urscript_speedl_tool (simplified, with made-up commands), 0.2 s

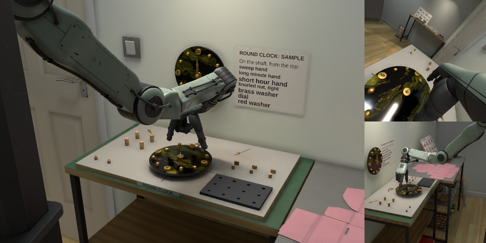R 1 577 1241, -1 100 1, -87 -2 50, 83, tips 20 -13 147, 20 125 148, 8 52 90, -13 48 80. Base. Camera 1517, -1 38 93, 100 2 0

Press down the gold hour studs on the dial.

speedl(in_tool([0.003, 0.004, -0.001, 0.00, 0.00, 0.07]), a=5)
rq_move(72)
set_thumb([0.000, 0.000, 0.000])
set_index([0.000, 0.000, 0.000])
set_middle([0.000, 0.000, 0.000])
set_ring([0.000, 0.000, 0.000])
set_base([0.000, 0.000, 0.00])
